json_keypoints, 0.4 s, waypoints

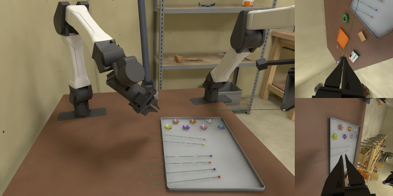R 287 -35 114, 7 73 -68, -13 69 71, 9. L 559 179 239, 48 -64 -59, 0 68 -73, 4. Camera 881 -198 449, -88 20 -43, 22 98 0
{"right": {"points": [278.9, -122.1, 195.8, 288.9, -44.8, 103.4, 285.0, -25.1, 123.9]}, "left": {"points": [501.6, 255.9, 310.0, 559.5, 186.7, 229.9, 559.4, 170.4, 247.5]}}

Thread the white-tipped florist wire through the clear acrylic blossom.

{"right": {"points": [279.5, -122.9, 195.7, 289.7, -45.7, 103.3, 285.8, -26.0, 123.8]}, "left": {"points": [499.2, 256.3, 314.6, 559.1, 183.6, 239.5, 557.7, 170.1, 254.1]}}
